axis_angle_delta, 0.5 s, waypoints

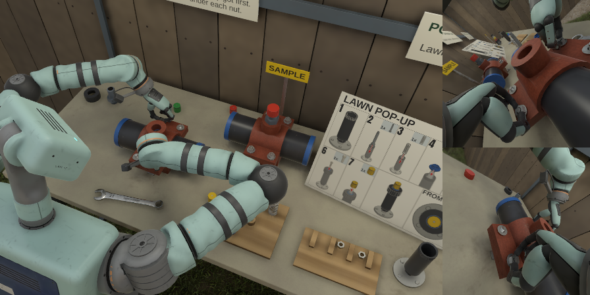R 437 -42 78, 0 0 -100, 85 53 0, 5, tips 11 27 91, 15 51 92, 5 38 52. L 598 19 79, 0 -1 -100, -7 100 -1, 5, tips 18 -26 91, 15 -51 93, 5 -37 53. Base. Camera -142 -499 1018, 58 25 -77, 39 -92 -1

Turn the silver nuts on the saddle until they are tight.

right position: 0.1 -0.1 -0.1; rotation: -0.05 0.36 -0.93 0.2; gripper: 1.1; thumb: 0.0 -0.4 0.0; index: 0.0 0.4 0.0; middle: 0.0 0.0 0.0
left position: -0.1 -0.1 -0.2; rotation: 0.39 0.27 -0.88 0.2; gripper: 1.1; thumb: 0.0 0.4 0.0; index: -0.1 -0.4 0.0; middle: 0.0 0.0 0.0
base: 0.0 0.0 0.0
